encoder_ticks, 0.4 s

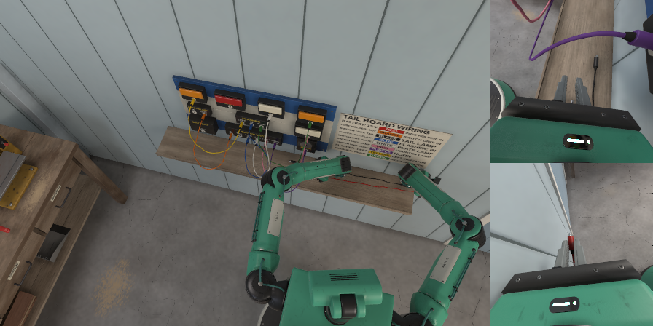R joints 92 24 -125 65 -108 90 -45, 730 -372 43, 3 -71 -70, -100 -2 -2, 11. L joints 91 9 -122 65 -100 100 -32, 690 204 44, -2 71 -70, 100 4 1, 17. Torso joints 566. Base. Camera -98 142 1713, 41 20 -89, 28 -96 -8
3098,2319,627,2782,814,3067,1531,11,3085,2155,656,2784,911,3182,1684,17,566,0,0,2048

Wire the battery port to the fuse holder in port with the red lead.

3098,2319,627,2782,814,3067,1531,0,3079,2138,659,2764,913,3185,1680,17,566,0,0,2048
